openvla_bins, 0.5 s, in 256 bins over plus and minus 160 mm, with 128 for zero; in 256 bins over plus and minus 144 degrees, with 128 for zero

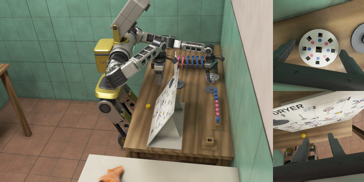R 131 -61 1542, 8 81 58, -18 58 -79, 46. L 556 -110 2049, 24 86 45, -62 49 -61, 110. Base. Camera 1165, -8 -81 -58

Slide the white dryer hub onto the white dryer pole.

128 128 128 128 128 128 107 129 136 134 128 128 128 177 128 128 128
